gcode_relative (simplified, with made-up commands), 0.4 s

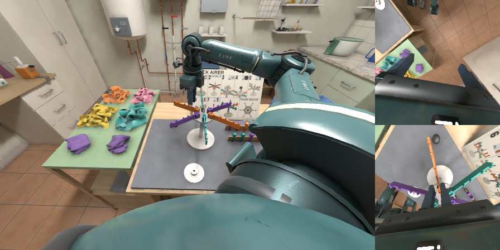R 427 -379 240, -1 0 -100, 31 -95 0, 15. L 389 230 505, 0 0 -100, 0 100 0, 110. Base. Head -42 44. Camera 93 -53 543, 53 -48 -70, -67 -74 0

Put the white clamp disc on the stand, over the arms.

M100 (base) -45.5 -46.3 8.2
